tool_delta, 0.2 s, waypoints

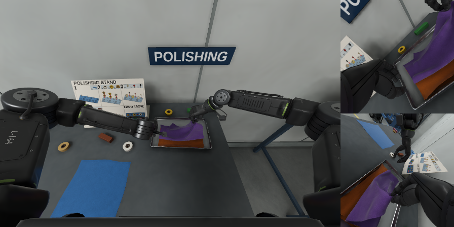R 131 489 382, -1 100 9, -100 -2 4, 0, tips 11 32 105, 19 42 105, 2 41 106, -11 38 102, -23 39 92. L -83 526 333, 1 100 0, -4 0 -100, 20, tips 13 -23 104, 18 -56 105, 4 -56 105, -11 -56 102, -23 -58 92. Base. Head 0 48. Camera 629, 0 75 67, 100 0 0

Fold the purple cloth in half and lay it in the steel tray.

R505510461501498507500t502516494i498491496m501495498r500500500l500500500 L500500500500500500501t500500500m500500500r500500500l501500500 B500500500
